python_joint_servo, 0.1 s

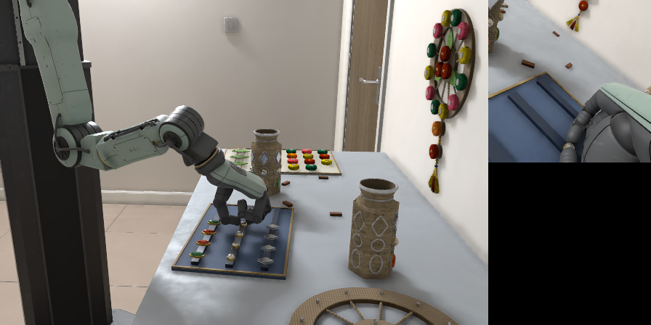R joints -23 6 104 26 -82 -36, 486 292 14, -6 4 -100, 45 89 1, 2, tips 22 40 129, 25 69 130, 8 52 81, -13 49 73. Torso joints 644. Camera 1261 -188 431, -82 50 -29, 52 85 1
arm.servo_j([-0.406, 0.108, 1.816, 0.455, -1.439, -0.626])
arm.gripper.move(0.002)
arm.move_thumb(0.022, 0.040, 0.129)
arm.move_index(0.025, 0.069, 0.130)
arm.move_middle(0.008, 0.052, 0.081)
arm.move_ring(-0.013, 0.049, 0.073)
torso.move(0.644)

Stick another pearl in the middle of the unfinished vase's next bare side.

arm.servo_j([-0.430, 0.145, 1.798, 0.402, -1.505, -0.587])
arm.gripper.move(0.000)
arm.move_thumb(0.023, 0.046, 0.126)
arm.move_index(0.025, 0.064, 0.128)
arm.move_middle(0.008, 0.052, 0.078)
arm.move_ring(-0.014, 0.050, 0.070)
